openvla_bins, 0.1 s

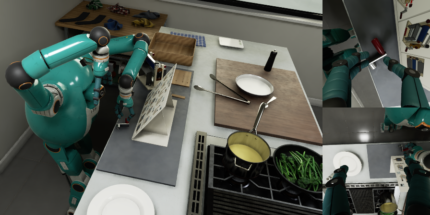R -239 -67 1128, -10 77 62, 16 -61 78, 126, tips 0 -75 146, 12 74 147, -12 74 147. L -201 51 1524, -11 76 64, 88 37 -29, 32, tips 0 25 146, 12 -24 146, -12 -25 147. Base. Camera 1078, 10 -78 -62

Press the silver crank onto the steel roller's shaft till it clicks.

128 128 128 128 128 128 255 128 128 128 128 128 128 128 128 128 131 127 131 132 110 113 65 128 128 128 128 128 128 128 128 128 128 128 128
